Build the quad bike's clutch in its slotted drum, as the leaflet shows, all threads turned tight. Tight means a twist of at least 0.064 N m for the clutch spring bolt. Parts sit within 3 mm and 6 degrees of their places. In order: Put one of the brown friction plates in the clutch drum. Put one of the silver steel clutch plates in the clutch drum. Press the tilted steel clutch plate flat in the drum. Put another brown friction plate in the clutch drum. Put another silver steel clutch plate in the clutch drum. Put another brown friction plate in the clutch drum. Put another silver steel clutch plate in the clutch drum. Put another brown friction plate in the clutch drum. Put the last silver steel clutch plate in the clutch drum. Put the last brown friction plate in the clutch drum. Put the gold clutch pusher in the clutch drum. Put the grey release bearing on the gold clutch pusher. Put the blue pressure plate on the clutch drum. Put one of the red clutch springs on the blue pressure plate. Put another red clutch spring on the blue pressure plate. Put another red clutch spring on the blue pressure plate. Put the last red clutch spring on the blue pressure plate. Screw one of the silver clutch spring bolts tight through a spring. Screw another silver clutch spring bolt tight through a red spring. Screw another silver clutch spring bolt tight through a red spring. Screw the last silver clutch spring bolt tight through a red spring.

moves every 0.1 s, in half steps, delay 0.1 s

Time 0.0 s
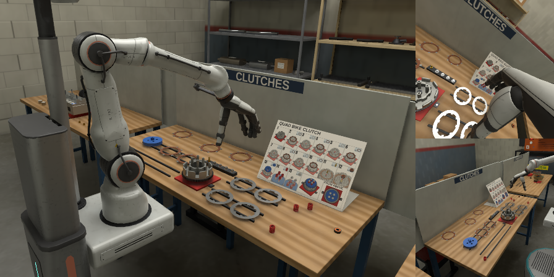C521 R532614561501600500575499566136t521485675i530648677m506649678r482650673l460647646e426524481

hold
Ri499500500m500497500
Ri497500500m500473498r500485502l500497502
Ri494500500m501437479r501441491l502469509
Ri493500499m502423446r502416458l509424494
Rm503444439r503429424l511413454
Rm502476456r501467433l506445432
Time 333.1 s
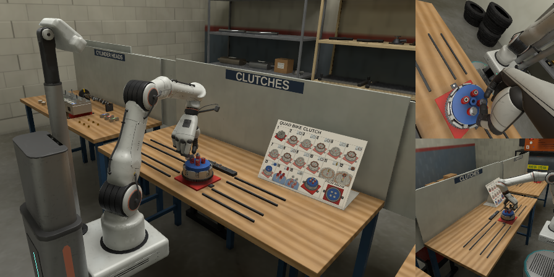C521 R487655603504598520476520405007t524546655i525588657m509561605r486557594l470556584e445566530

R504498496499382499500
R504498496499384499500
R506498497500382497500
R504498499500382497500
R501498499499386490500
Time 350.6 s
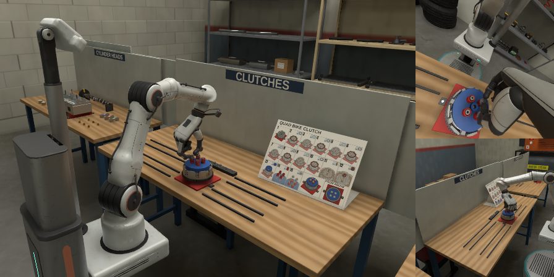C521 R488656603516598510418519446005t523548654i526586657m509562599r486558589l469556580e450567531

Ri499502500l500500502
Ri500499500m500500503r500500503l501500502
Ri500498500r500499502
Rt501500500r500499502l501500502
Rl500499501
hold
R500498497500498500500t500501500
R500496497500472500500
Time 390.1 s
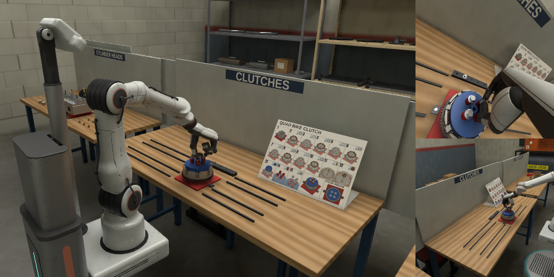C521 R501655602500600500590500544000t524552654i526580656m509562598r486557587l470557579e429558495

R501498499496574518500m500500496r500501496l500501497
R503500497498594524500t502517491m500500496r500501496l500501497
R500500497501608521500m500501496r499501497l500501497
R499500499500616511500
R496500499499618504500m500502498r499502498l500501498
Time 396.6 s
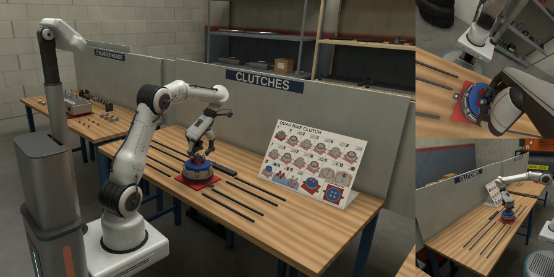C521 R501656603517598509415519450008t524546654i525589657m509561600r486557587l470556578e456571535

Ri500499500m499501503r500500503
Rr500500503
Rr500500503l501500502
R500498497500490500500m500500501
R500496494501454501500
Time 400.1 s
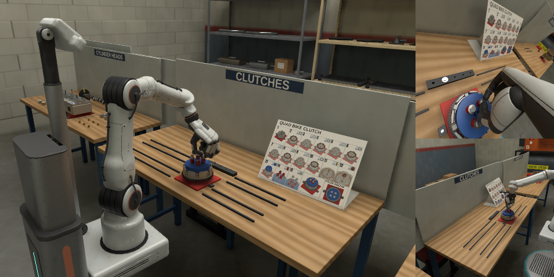C521 R500656601484598506594517470000t525552655i526579656m509562592r486558582l469558574e436559511

R499500501499618501500
R499500501499618501500
R500500503500616503500m500501499r499502499
R500500503500618503500
R501500504500616503500
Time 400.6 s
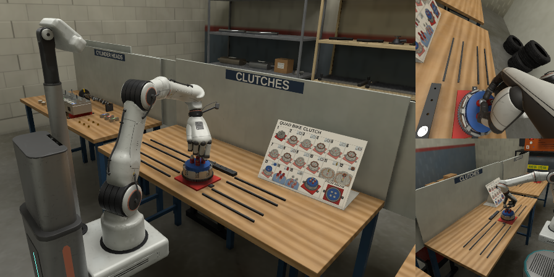C521 R500656602496598519525519405000t525552655i526580656m509564589r486560580l469559572e446566530

R501500504501614501500
R503500503501610501500
R503500503501588501500
R503502503501552501500
R503502500501526501500t505514493i503486493
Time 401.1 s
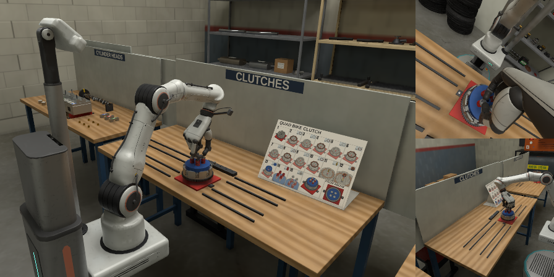C521 R500656603515598512426519435000t520552655i526580657m509564589r485561579l469559572e455570536

Rt501500500i500499500
R504502499t501499500i500501500
Rt501498500i499502500
Rt500497500i499503500
Rt500496500i499503500
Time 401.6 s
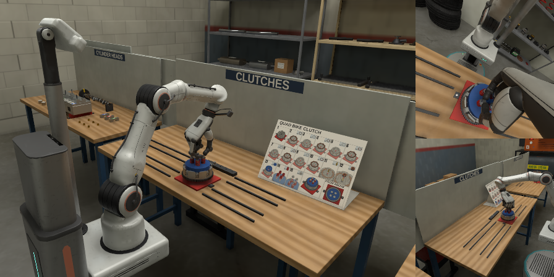C521 R500656603516598510419519444001t521551655i526582657m509564589r485561579l469559572e456571535

Rt502494500i499506500m500498506r500498505l501498504
Rt503496500i499507500m500497510l500498504
Rt503498500m500498512r500497510l501497508
Ri500502500m500500509l500499505
Rt501501500i500499500m500500506r500500505l501500505
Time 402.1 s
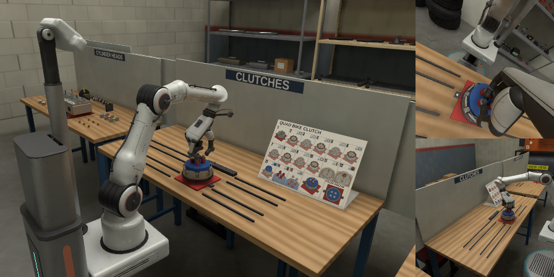C521 R501656603516598510419519444009t523545655i525589656m509561598r486558585l469557577e456571535

Rr500500503l501500502
Ri500498500m500500503r500500503l501500502
Rl501500502
Rr500499502l501500502
hold
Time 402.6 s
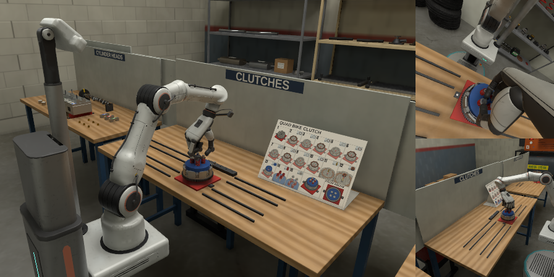C521 R501656603516598510419519444008t524546655i525588656m509561605r486558593l470556583e456571535

Rr500500501l500499501
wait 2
R500496497501474501500t500501499
R499492496501446501500t501505498i501495498m500500498r500500498l501500499
R499494496500436500500t500504500i500495500m500501500r501500500l501500500
R499500496500440500500r500500501
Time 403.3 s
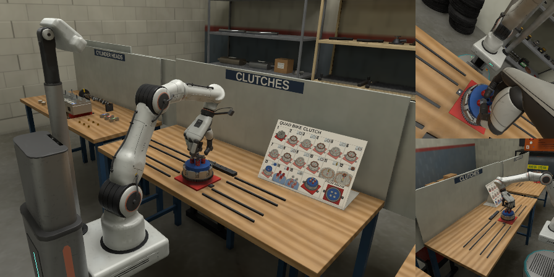C521 R500655603512598515436519425004t525549654i525586656m509561604r486557593l470555584e455570536

R499502496500456500500t499502501i500497501m500500501r500500501
R499498496499472499500t500502500i501495500
R500498497499490499500t500503500
R499500499500502500500t500504500i500495500
R500500497500502500500t501505498i501494497r500500499
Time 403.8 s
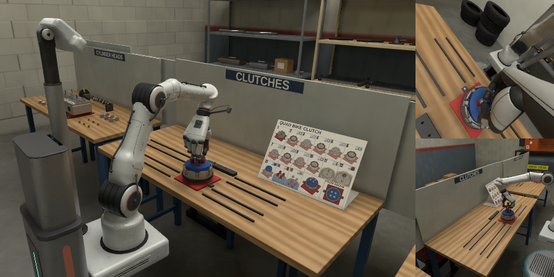C521 R500656603508598517460519410000t524552655i526581657m509562605r486557594l470555584e452569535

Rt502515492i503484491m500500496r500500496l500501497
R500502500500526500500t504525485i505476483m500499495l501500496
R500502500500554500500t504526485i505474482r500500496l501501496
R499502501500564500500t505527485i506473482m500500495r500500496l501501496
R500502503500560500500i505472481m500500495r500500496
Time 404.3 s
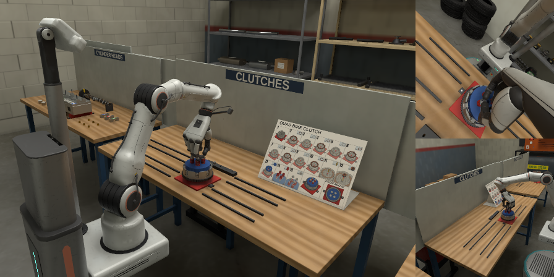C521 R500656603512598515439519423000t522553654i527581657m509561600r486557590l470556580e454570536

R500504503501546501500t507527484r500501496l500501497
R501504501501528501500t506521488i505478487m500500498
R501504499501514501500t502508496i501492496m500500501r500500501l500500501
Rt501500500i500501500m500500502
R501504499501502499500t501499500i500502500
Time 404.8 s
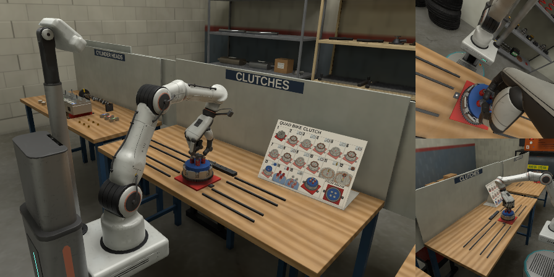C521 R500655603515598510419519444000t521552655i526581657m509561596r486557586l470557578e456571535

Rt501498500i500503500r500500501
Rt501496500i500503500
Rt501493500i500506500m500500502r500500501l501499501
Rt502493500i499506500m500500503r500500503l500500502
Rt502497500m500501506l500500502
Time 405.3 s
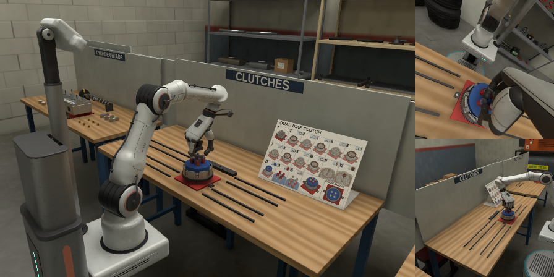C521 R501656603516598511419519445005t522547654i526586657m509561598r487557588l470556579e456570535

Ri499501500m499501505r499500503l500500502
Ri500499500r499500503l500500502
Ri500498500m500500502l500500502
Rm500500502r500500502l500500502
hold
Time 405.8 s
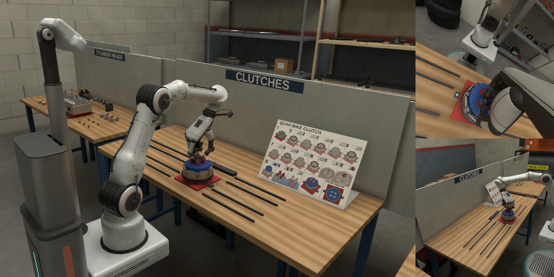C521 R501656603516598511419519445008t524545654i525588657m509561604r486557593l469557583e456570535

Rl501499501
R500498497500492500500l501499501
R499496496500458500500l501499501
R500492494500420500500
R499490493500400500500
R500488492500392500500
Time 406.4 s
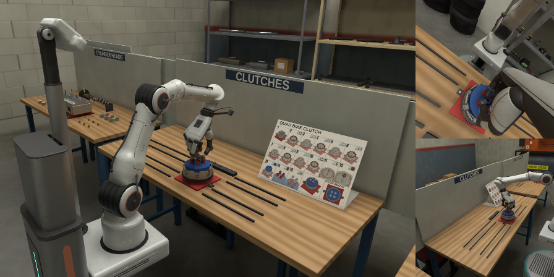C521 R500655603512598515440520423008t524545654i525588657m509561605r486557594l470555584e454570535

R501488493499392499500
R503490494499390499500
R503490494493390499500
R503488494487392493500
R503488497486390489500
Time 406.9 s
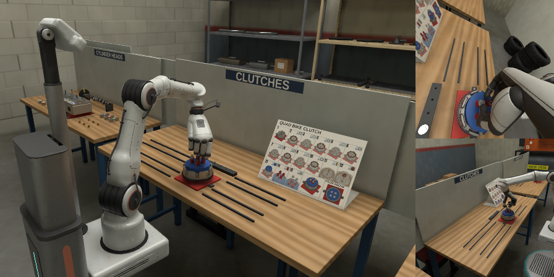C521 R500653602494598519527519406008t524545654i525588657m509561605r486557594l470555584e444564528

R501488499489390486500
R501488499493392484500
R500488497497394483500
R504480507499416487500
R511468520501446493500
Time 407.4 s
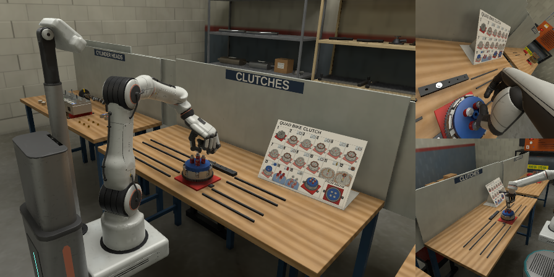C521 R501651601497600500599503484008t524545654i525588657m509561605r486557594l470555584e434559508

R521470541503452497500
R528478560504440499500
R535496567504432499500
R535512567504432499500
R531530560504438499500
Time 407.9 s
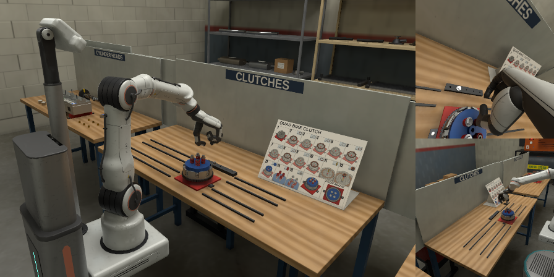C521 R507645614501600499591500541008t524545654i525588657m509561605r486557594l470555584e434558505

R525546548507448499500
R524556544508454500500
R522560543506458500500
R521558538506460500500
R520558534506464500500
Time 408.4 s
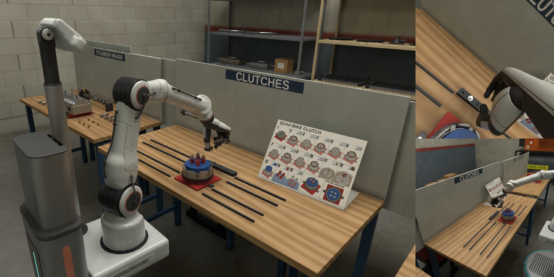C521 R514658628502600500560499580008t524545654i525588657m509561605r486557594l470555584e443561517

R518558530506466500500
R513558524506472500500
R508550517506482500500
R504530507
hold
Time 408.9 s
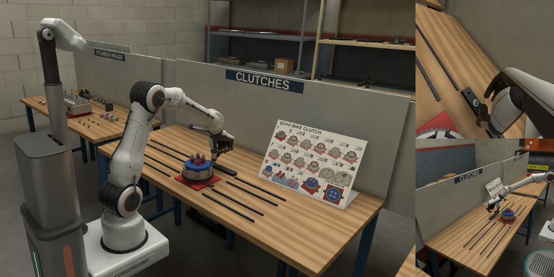C521 R519674636502600502535498594008t524545654i525588657m509561605r486557594l470555584e453567528

hold
hold
R491510503
R483520508
R486524506
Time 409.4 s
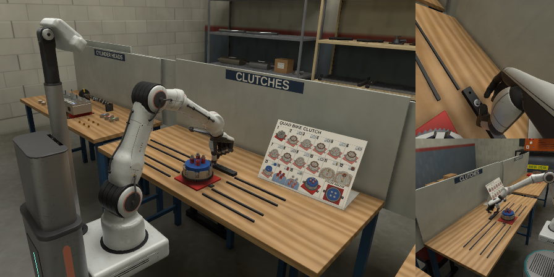C521 R519675637502600503535496594008t524545654i525588657m509561605r486557594l470555584e454567528

R494520500500498500500
R500512497
Rt500502500i500497500
Rt501505500i501495500
Ri501495500
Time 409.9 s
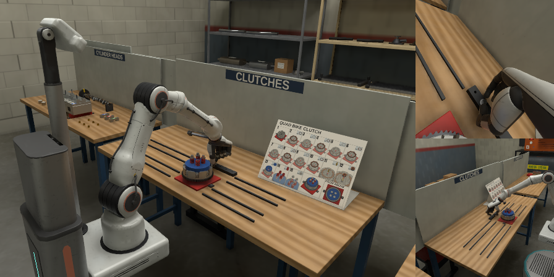C521 R516681638501600503534497594008t524546654i525588657m509561605r486557594l470555584e455568530

Ri500494500
Rt500503500i500494500
Rt500498500i501494500
Rt500499499i501498498
Rt500503498i501496497m500501498r500501498l500501498
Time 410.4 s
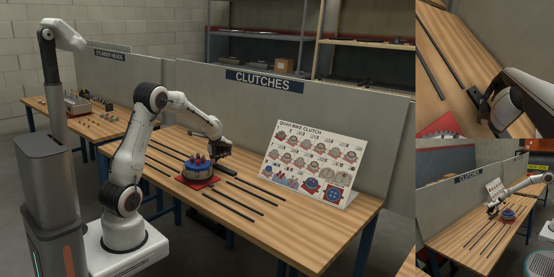C521 R516681638501600503534497594000t525550655i526581658m509561605r486557594l470555584e455568530

Rt501508497i501495496m500500495r500500496l501500496
Rt501509497i501494497r500500496l501501496
Rt501509497i501493497m500500495r500500496l501501496
R499500499t501508497m500500496r500500496l501501496
R499502499m500500496r500501496
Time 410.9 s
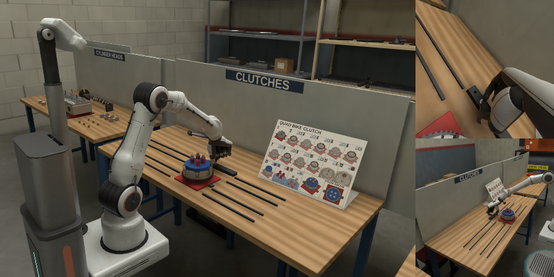C521 R516681638501600503534497594000t525551654i526580656m509562600r486557589l470556580e455568530

Ri501492496m500500496r500501496l500501497
R500502497m500500496r500501496l500501497
Rm500500496r500501496l500501497
Rm500500496r499501496l500501497
R499500499
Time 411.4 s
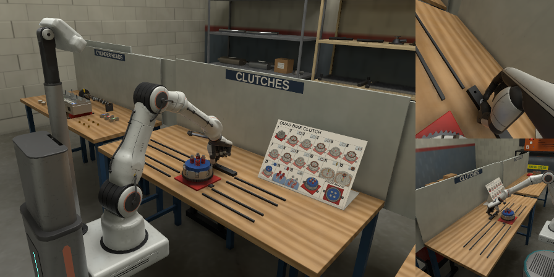C521 R516681638501600503534497594000t525551654i526580656m509562593r486558583l470558575e455568530

R497488497m500501497r499502498l500501498
R499470496
R500446497m500502498r500502499
R499428493
R487412473500502500500
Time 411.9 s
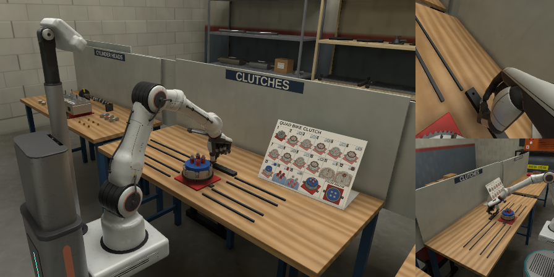C521 R516675638501600503534497594000t525551654i526579657m509563589r486560580l469559572e453567528

R475404452500504500500
R465402433500506500500
R461410421499506501500
R458420412499506501500
R454430408497508503500
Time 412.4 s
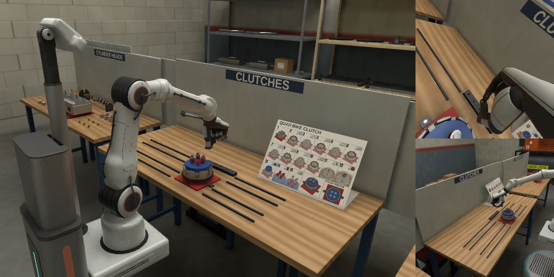C521 R509651624502600504538495593000t525551654i526579657m509564588r486560580l469559572e440559510

R448446402496508501500
R450466401496506501500
R458512415497506503500
R471556439
R483570466496502501500
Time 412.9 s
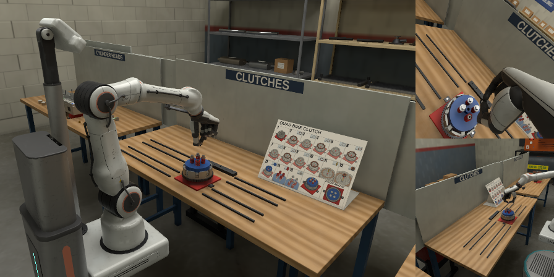C521 R497640600502600505544494589000t525551654i526579657m509564588r486560580l469559572e420559486

R494556489
R499532499
hold
hold
hold
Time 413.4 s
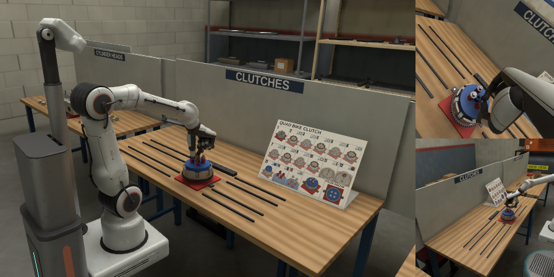C521 R495652595502600503545496589000t525551654i526579657m509564588r486560580l469559572e419560485

hold
hold
R503500500
R501500501
hold
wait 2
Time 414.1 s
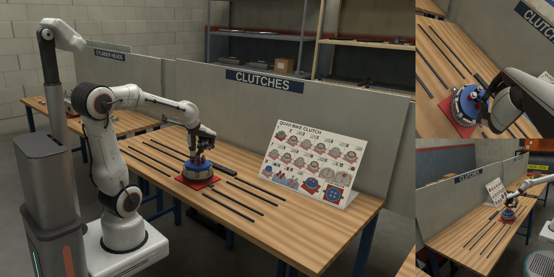C521 R495652596502600503545496589000t525551654i526579657m509564588r486560580l469559572e420559486

R501508499
R501516499
R501514499
hold
R500500497
hold
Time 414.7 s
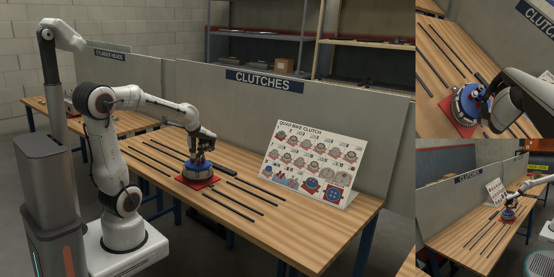C521 R495655596502600503545496589000t525551654i526580657m509564588r486560580l469559572e420559487

Rt502509496i502490495m500500501l500500501
R500502497t502515493i503485492m500500502
R500504497t503517492i504483491m500500501
Rt502518491i503482490
R497504497500502500500i500482490l501500500
R500504497500514500500t502517492i493487492m500500499
R504502499500528500500t504516493i493488493r500501499
